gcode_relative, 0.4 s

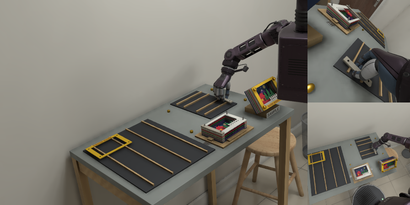R 467 -332 24, -5 2 -100, 30 95 0, 12, tips 13 27 104, 17 52 106, 4 51 105, -11 48 103, -23 48 92. Base. Camera -202 1264 834, 51 -75 -42, -85 -51 -11

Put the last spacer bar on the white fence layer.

G91 G1 X-23.8 Y35.7 Z45.4 A0.0 B0.0 C1.3 S0.0
M100 (thumb) -1.4 -1.0 0.4
M100 (index) 0.4 -1.0 -0.8
M100 (middle) -0.8 -2.0 -0.7
M100 (ring) -0.6 -0.8 0.1
